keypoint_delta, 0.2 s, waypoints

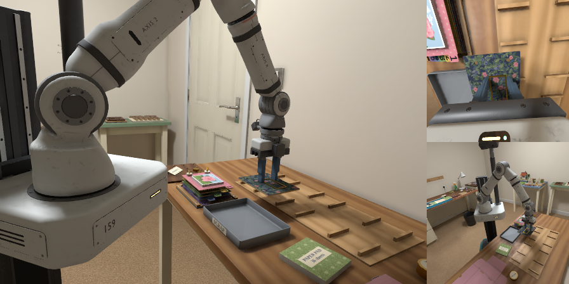R 177 278 789, 0 100 0, 88 -1 47, 39. Base. Camera 363, 1 22 98, 100 -4 0

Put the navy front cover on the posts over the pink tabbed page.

R452492512506499505492499497 B500500500
